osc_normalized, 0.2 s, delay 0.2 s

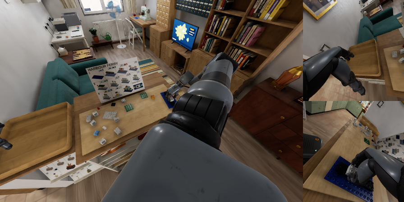R 245 -626 52, -1 1 -100, 63 77 1, 25, tips 16 24 124, 25 65 125, 6 66 124, -14 43 56. L 595 110 363, 0 0 -100, -100 0 0, 96, tips 17 13 122, 29 -106 123, 6 -107 125, -18 -107 121. Base. Head -58 51. Camera 89 -61 708, 34 -54 -77, -85 -53 0

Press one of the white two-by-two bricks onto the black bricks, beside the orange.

[-0.002, -0.001, 0.026, 0.000, 0.000, 0.000, 0.78, 0.000, 0.000, 0.000, 0.000, 0.000, 0.000, 0.000, 0.000, 0.000, 0.000, 0.000, 0.000, 0.000, 0.000, 0.000, 0.000, 0.000, 0.000, -1.00, 0.000, 0.000, 0.000, 0.000, 0.000, 0.000, 0.000, 0.000, 0.000, 0.000, 0.000, 0.000, 0.000, 0.000, 0.000, 0.000, 0.000]
